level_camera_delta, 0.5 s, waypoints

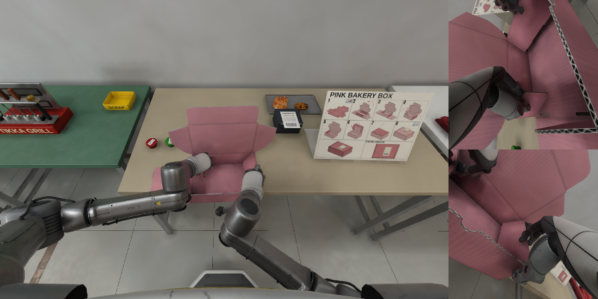R 118 651 338, 36 89 29, 8 -34 94, 64, tips 12 11 134, 28 88 136, 3 94 135, -11 44 70. L -105 674 439, -28 82 50, -86 2 -51, 0, tips 18 -45 133, 23 -58 135, 7 -57 134, -11 -47 60. Base. Head 0 52. Camera 731, 0 79 62, 100 0 0

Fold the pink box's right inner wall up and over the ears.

R500503499500494517495t500502500i498497500m504496500r500500500 L500503500500500500501t515467483i498517493m498518489r500500500 B500500500
